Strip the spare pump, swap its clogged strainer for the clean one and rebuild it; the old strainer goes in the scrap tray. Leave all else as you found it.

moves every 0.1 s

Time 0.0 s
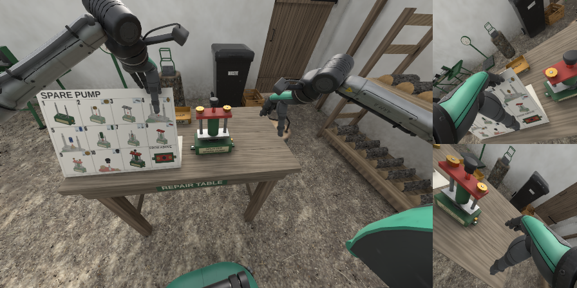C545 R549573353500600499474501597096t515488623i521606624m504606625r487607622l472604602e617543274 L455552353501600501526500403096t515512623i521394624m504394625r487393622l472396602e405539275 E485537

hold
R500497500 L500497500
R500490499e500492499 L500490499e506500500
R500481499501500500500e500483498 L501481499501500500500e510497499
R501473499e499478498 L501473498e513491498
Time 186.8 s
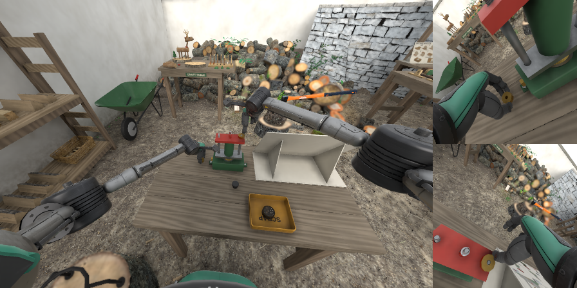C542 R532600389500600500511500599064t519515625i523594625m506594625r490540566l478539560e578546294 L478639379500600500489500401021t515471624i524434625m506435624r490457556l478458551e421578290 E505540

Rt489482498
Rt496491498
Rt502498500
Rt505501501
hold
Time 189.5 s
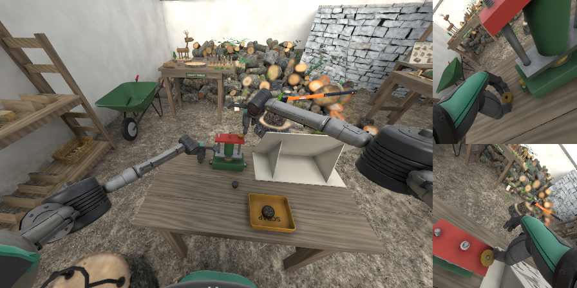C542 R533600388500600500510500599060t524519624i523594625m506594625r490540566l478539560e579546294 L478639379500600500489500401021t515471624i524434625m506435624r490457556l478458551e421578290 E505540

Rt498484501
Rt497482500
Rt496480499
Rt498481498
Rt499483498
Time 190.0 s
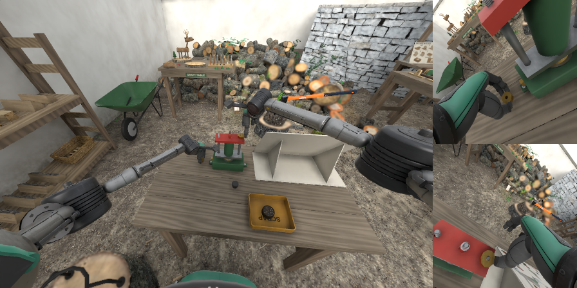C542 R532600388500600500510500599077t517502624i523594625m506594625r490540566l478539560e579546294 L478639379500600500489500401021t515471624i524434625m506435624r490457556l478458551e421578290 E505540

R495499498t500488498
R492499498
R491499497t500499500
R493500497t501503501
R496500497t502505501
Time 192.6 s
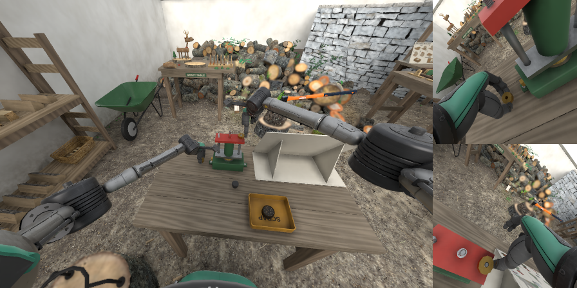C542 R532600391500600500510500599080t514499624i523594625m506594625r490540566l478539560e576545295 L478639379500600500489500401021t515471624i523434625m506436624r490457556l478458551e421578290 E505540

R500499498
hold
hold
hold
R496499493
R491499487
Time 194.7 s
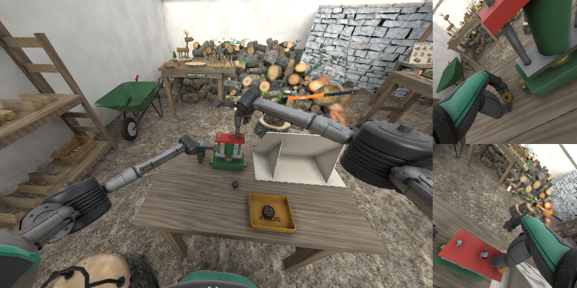C542 R523600389500600500510500599078t520501625i523594625m506594625r490540566l478539560e573545296 L478639379500600500489500401021t515471624i523434625m506436624r490457556l478458551e421578290 E505540

Rt493502500
Rt493501500
R502500501t493501500
R504500507t492500500
R507500512
R513500512t492502500
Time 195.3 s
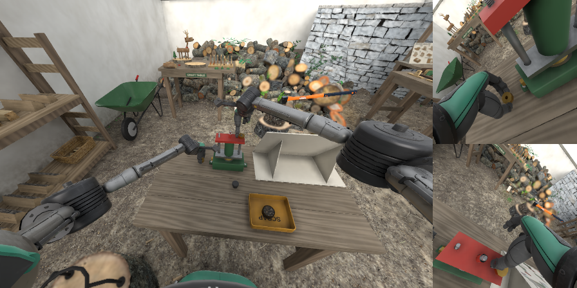C542 R523600391500600500511500599082t518497625i523594625m506594625r490540566l478539560e571545297 L478639379500600500489500401021t515471624i523434625m506436624r490457556l478458551e421578290 E505540

R518500509t491505500
R517500505t489505499
Rt485506499
Rt482504499
Rt480504499
Rt478504499
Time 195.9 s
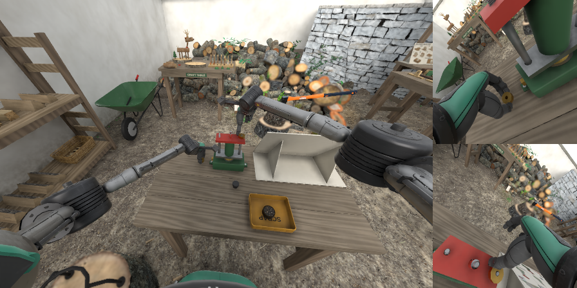C542 R526600393499600500512500599080t524499624i523594625m506594625r490540566l478539560e571545297 L478639379500600500489500401021t515471624i523434625m506436624r490457556l478458551e422578290 E505540

R511501500t477504499
R514501499t475504498
R517501497t474504498
R518501496t472504497
R518501496t470503497
R518502497
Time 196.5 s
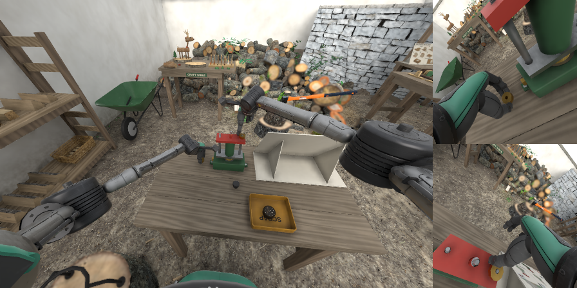C542 R527599392499600500513500599076t525503625i523594625m506594625r490540566l478539560e574545296 L479639379501600500489500401021t515471624i523434625m506436624r490457556l478458551e422578290 E505540

Rt469499496
Rt468498496
Rt467497495
R516502500t466496495
R513500506t465495495
R510495512t465494495
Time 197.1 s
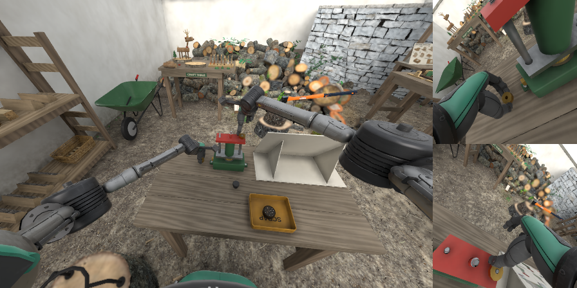C542 R527599392499600500513500599076t525503624i523594625m506594625r490540566l478539560e573545296 L479639379501600500489500401021t515471624i523434625m506436624r490457556l478458551e422578290 E505540

R510481512t466496495
R513467507t470498494 L502497499
R513461492t509500502 L502487499
R519462479t521501504 L500474499
R524463472t521502504e545491485 L502458500
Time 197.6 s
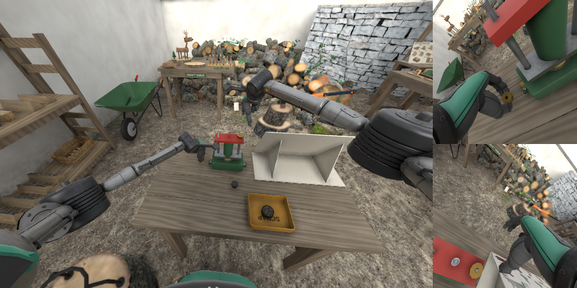C542 R533586393500600500511500599082t503498623i523594625m506594625r490540566l478539560e576539296 L478635379500600500489500401021t515471624i523434625m506436624r490457556l478458551e420577290 E505540

R526464470t512502502 L506447500
R529468469 L512441501t500488496i500507498m500503499
R532473467 L515442501e503481515
R534485464 L517442501
R534495463 L517442501
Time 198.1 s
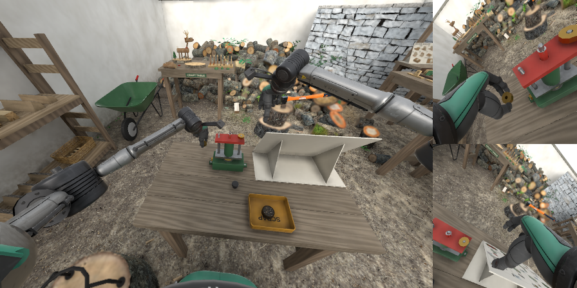C542 R547572377500600501510499599080t515499625i523594625m506594625r490540566l478539560e597535285 L484608380500600500489500401021t514471624i524434625m506435624r490457556l478458551e420569296 E505540

R529504468 L520443501
R523508474 L523449501
R516509482 L526469501
R512507487 L526491501t502489497
R507504492 L522504501
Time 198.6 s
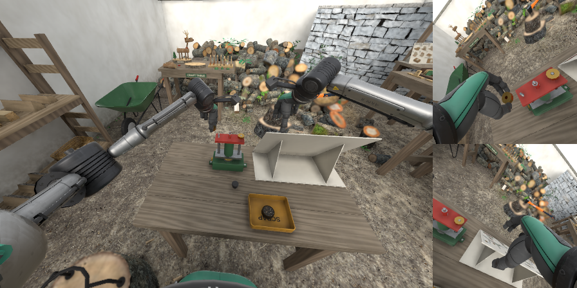C542 R557574366500600500510500599080t515499625i523594625m506594625r490540566l478539560e609537274 L494588380500600500489500401021t513471624i524434625m506435624r490457556l478458551e429562303 E505540

R504503495 L517504501
R502501498 L511502500
R501501498 L506502500
L503501500
L502500500t503489497m500505498
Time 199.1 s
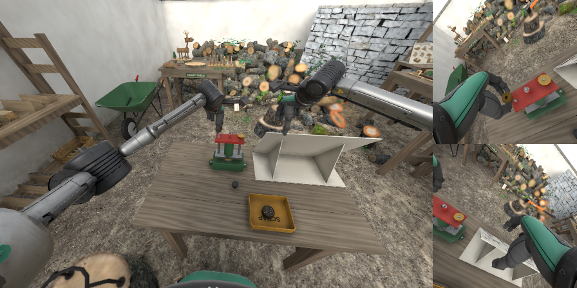C542 R559576364500600500510500599080t515499625i523594625m506594625r490540566l478539560e610537273 L501590380500600500489500401021t514471624i524434625m506435624r490457556l478458551e434562303 E505540

hold
R500499500
hold
hold
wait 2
R499500500
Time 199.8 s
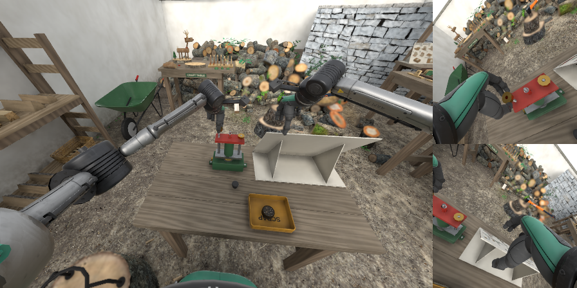C542 R559575364500600500510500599080t515499625i523594625m506594625r490540566l478539560e610537273 L501590380500600500489500401021t515471624i524434625m506435624r490457556l478458551e434562303 E505540

hold
hold
R500500500
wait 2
L499505500
L499511500
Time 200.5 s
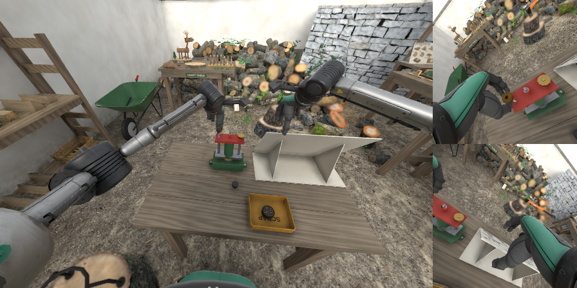C542 R559576364500600500510500599080t515500625i523594625m506594625r490540566l478539560e610537273 L501591380500600500489500401021t515471624i524434625m506435624r490457556l478458551e434563303 E505540

L499512500
L500508500
L500506500
L500506499
L500504499
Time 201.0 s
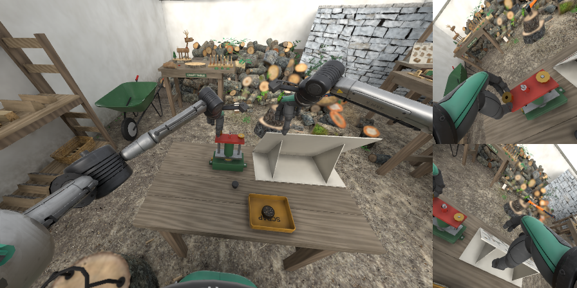C542 R559576364500600500510500599080t515499625i523594625m506594625r490540566l478539560e610537273 L501596381500600500489500401021t515471624i524434625m506435624r490457556l478458551e434564302 E505540

hold
hold
hold
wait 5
L500502499
L500504499t501491498i499506499m500503499
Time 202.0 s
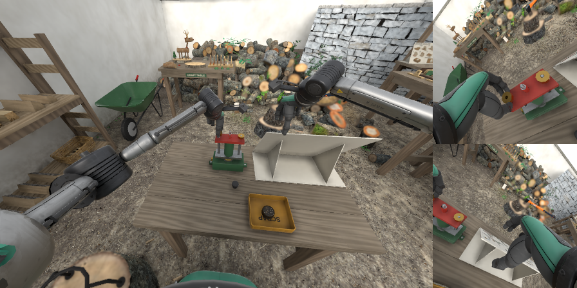C542 R559576364500600500510500599080t515499625i523594625m506594625r490540566l478539560e610537273 L501596380500600500489500401021t515471624i524434625m506435624r490457556l478458551e433565302 E505540

L501504501t500497500i500502500m500501500
L501502503t500501500i500499500m500499500
L501499504t500502500m500499500e502495503
L501499505500500501500i500497500m500498500
L500500505t501501500i500497500m500497500
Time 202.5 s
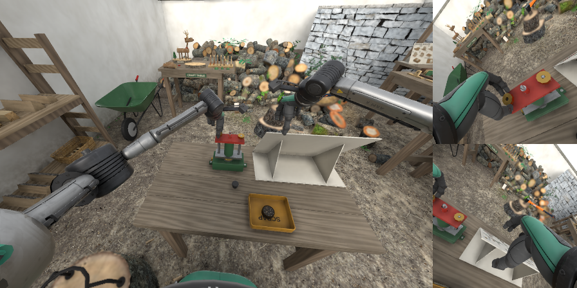C542 R559576364500600500510500599080t515499625i523594625m506594625r490540566l478539560e610537273 L501597382500600500489500401028t514476624i524432625m506434624r490457556l478458551e434564303 E505540

L501500505t501504499i500494500m500494500r500501501l500501501
L500500506t501510500i500489500m500488501r500502504l500501504
L501499506t501516499i500485500m500483501r500501503l500501503
L501499505t501521499i500482500m500481501r500501507l501501505
L501499505t500518499i500484500m500483500r500501505l501501504
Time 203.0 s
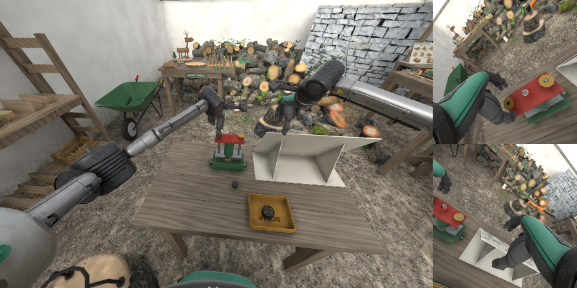C542 R559576364500600500510500599080t515500625i523594625m506594625r490540566l478539560e610537273 L501597385499600500489500401068t516497624i524413626m506413625r490459562l478460556e436563303 E505540

L500500504t500509500r500501505l501501504
L500499504t499501501m500495500r500500502
Lr500500502
Ll500500501
hold
hold
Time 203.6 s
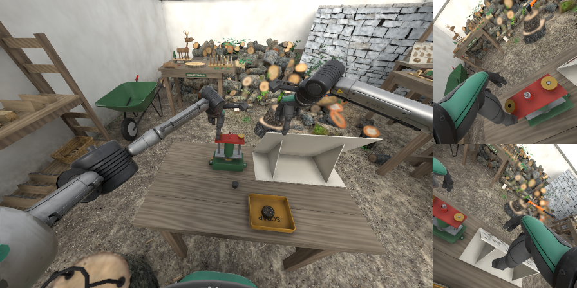C542 R559576364500600500510500599080t515499625i523594625m506594625r490540566l478539560e610537273 L502597386499600500489500401080t515501625i524406625m506406625r490460566l478461559e437562304 E505540

L500500503
L499501507
L492501513
L485500517
L490500523
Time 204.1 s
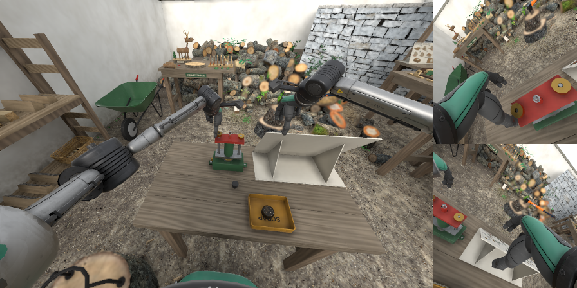C542 R559576364500600500510500599080t515499625i523594625m506594625r490540566l478539560e610537273 L498597392499600500489500401082t514503624i524406625m506406625r490460566l478461560e438561305 E505540

L504500525
L520500515t501497500
L527499502
L525499486t506499500
L515500475t510503500
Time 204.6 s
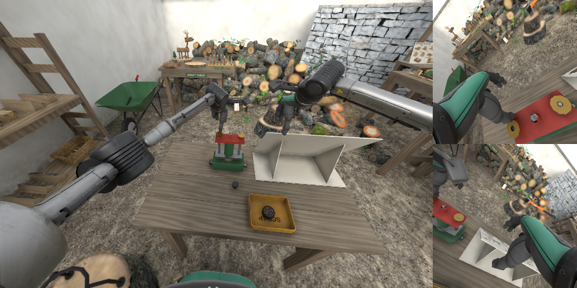C542 R559576364500600500510500599080t515500625i523594625m506594625r490540566l478539560e610537272 L506597394500600500488500401069t512489625i524406625m506406625r490460566l478461560e448557305 E505540

L497501473t509509500
L481501479t504515499
L472500495t499513499e475504498
L474501511t495509499
L489500523t495504499
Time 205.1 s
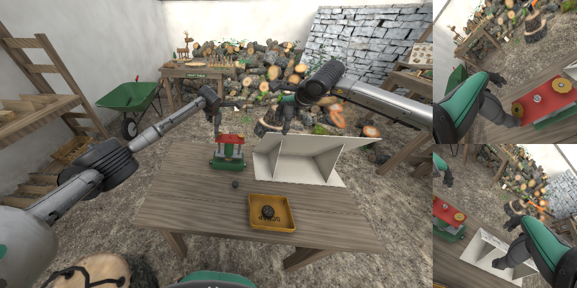C542 R559575364500600500510500599080t515500625i523594625m506594625r490540566l478539560e610537273 L498597392500600500489500401086t519507623i524406625m506406625r490460566l478461560e439561305 E505540

L505501525t495499500
L521500515t497497500
L528499501t501495501
L525499486t505495501
L516499475t514498502
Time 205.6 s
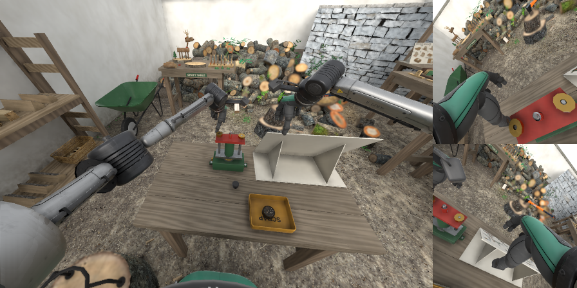C542 R559576364500600500510500599080t515500625i523594625m506594625r490540566l478539560e610537273 L505597395499600500488500401072t498493622i524406625m506406625r490460566l478461560e448557306 E505540

L502500472t521504502
L491502476t525513502
L484503489t527523501
L485503502t526530499
L496502515t524525497
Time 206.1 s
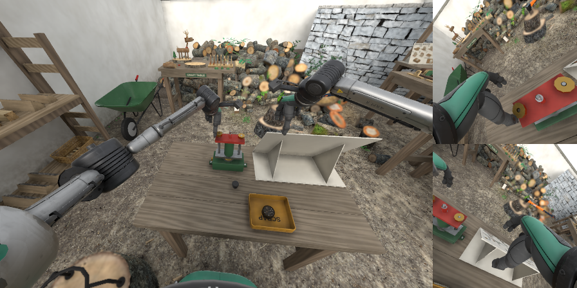C542 R559575364500600500510500599080t515500625i523594625m506594625r490540566l478539560e610537273 L497598392499600500488500401084t520505624i524406625m506406625r490460566l478461560e439561305 E505540

L508500522t516513497
L522500515t511504498
L531498504t511495501
L531498489t515491502e511498500
L523499477t521490502
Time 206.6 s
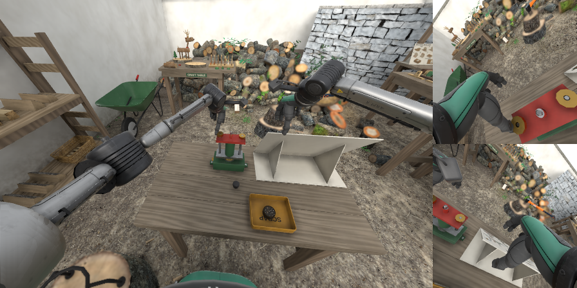C542 R559575364501600500510500599080t515500625i523594625m506594625r490540566l478539560e611537273 L504598395499600500487500401088t502509621i524406625m506406625r490460566l478461560e448557305 E505540

L509499473t529490502
L496500476t533493502
L487500494t529491501
L481502512t503493500
L490501523t487499501
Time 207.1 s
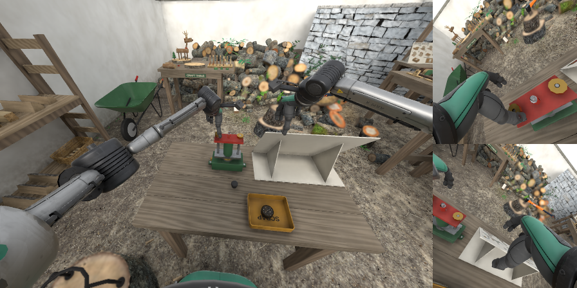C542 R559576364500600500510500599080t515500625i523594625m506594625r490540566l478539560e609537273 L499598390500600500488500401082t535503623i524406625m506406625r490460566l478461560e438561305 E505540

L501500526t487497502
L512500520t482491503
L518502510t480485504
L515503493t480487503
L507502480t481490500
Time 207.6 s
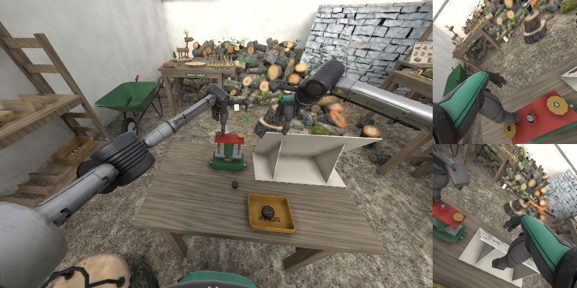C542 R559576364500600499510501599080t515500625i523594625m506594625r490540566l478539560e610537272 L506598394500600500489499401075t519496625i524406625m506406625r490460566l478461560e448557305 E505540

L492500476t484495499
L480499480t485500498
L472500496t485507498e474503498
L470501512t481510497
L482500525t483501498
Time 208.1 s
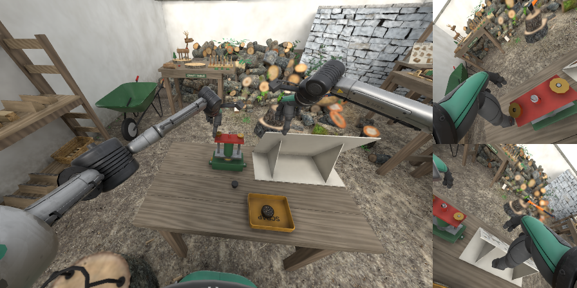C542 R559575364500600500510500599080t515500625i523594625m506594625r490540566l478539560e609537274 L499598391499600500490500401080t507501623i524406625m506406625r490460566l478461560e438561305 E505540

L501501527t497500500
L520500516t509502501
L528499502t512501502
L524498486t510500501
L514499475t512503501
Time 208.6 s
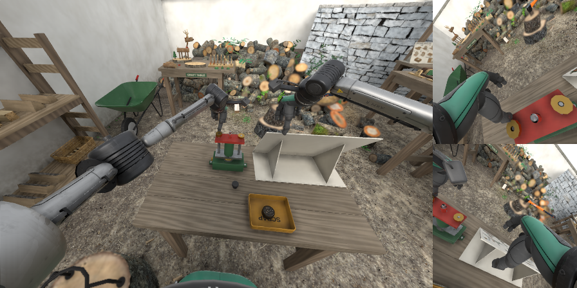C542 R559576364500600500510500599080t515500625i523594625m506594625r490540566l478539560e610537273 L506598395499600500488500401067t509488625i524406625m506406625r490460566l478461560e447557305 E505540

L497501473t513512500
L482503478t507519499
L472501495t500517498
L473500509t495510498
L484500512t495503499
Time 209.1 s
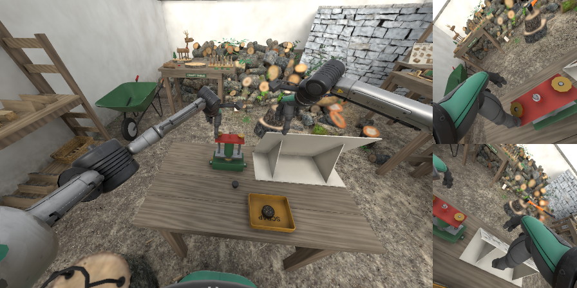C542 R559575364500600500510500599080t515500625i523594625m506594625r490540566l478539560e610537273 L498598391500600500489500401086t519507623i524406625m506406625r490460566l478461560e438562305 E505540

L494501506t495497500
Lt497494501
hold
Lt499496501
L502498505
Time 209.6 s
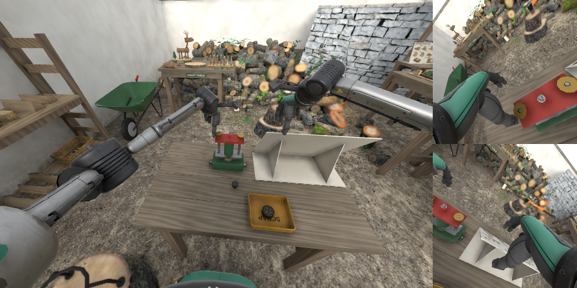C542 R559575364500600500510500599080t515500625i523594625m506594625r490540566l478539560e610537273 L497598392499600500489500401080t515501624i524406625m506406625r490460566l478461560e438561304 E505540

L507497516
L515497518
L525498509
L526499494t503500500
L521499480t508501500e498504498
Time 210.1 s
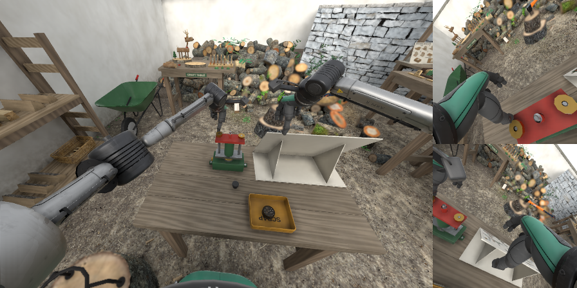C542 R559576364500600500510500599080t515500625i523594625m506594625r490540566l478539560e610537272 L505597395500600500488500401071t509492625i524406625m506406625r490460566l478461560e448557305 E505540

L506500473t511507500
L488501474t509515499
L475501486t502517498
L471501503t497513498
L481501518t496507499
